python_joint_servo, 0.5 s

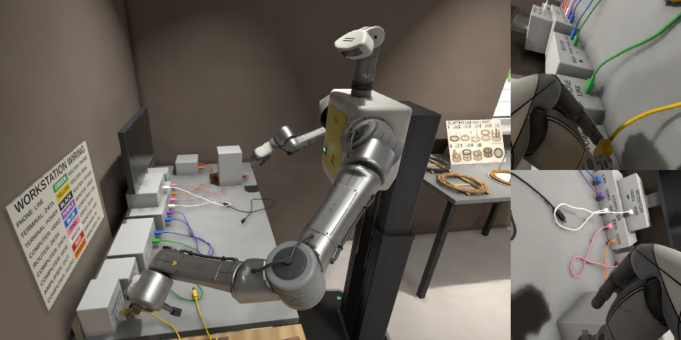R joints -41 60 -1 136 9 -42 6, 363 -496 142, 26 -46 -85, 87 50 0, 19, tips 15 26 134, 16 76 135, 7 47 80, -11 44 71. L joints 40 52 -51 78 95 -33 -84, 741 334 59, 55 5 -84, -13 99 -2, 5, tips 16 -36 134, 17 -66 136, 7 -49 68, -11 -47 60. Torso joints 788. Base. Camera 403 925 776, -2 -91 -42, -100 2 1
right.servo_j([-0.713, 1.041, -0.013, 2.378, 0.151, -0.740, 0.106])
right.gripper.move(0.019)
right.move_thumb(0.015, 0.026, 0.134)
right.move_index(0.016, 0.076, 0.135)
right.move_middle(0.007, 0.047, 0.080)
right.move_ring(-0.011, 0.044, 0.071)
left.servo_j([0.699, 0.916, -0.895, 1.353, 1.650, -0.572, -1.463])
left.gripper.move(0.005)
left.move_thumb(0.016, -0.036, 0.134)
left.move_index(0.017, -0.066, 0.136)
left.move_middle(0.007, -0.049, 0.068)
left.move_ring(-0.011, -0.047, 0.060)
torso.move(0.788)
base.move(0.000, 0.000, 0.000)

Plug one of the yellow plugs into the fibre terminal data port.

right.servo_j([-0.713, 1.039, -0.015, 2.377, 0.149, -0.739, 0.105])
right.move_thumb(0.014, 0.027, 0.134)
right.move_index(0.016, 0.075, 0.135)
left.servo_j([0.698, 0.866, -0.885, 1.258, 1.714, -0.572, -1.578])
left.gripper.move(0.000)
left.move_thumb(0.022, -0.047, 0.131)
left.move_index(0.018, -0.055, 0.132)
left.move_middle(0.007, -0.048, 0.068)
left.move_ring(-0.011, -0.046, 0.060)
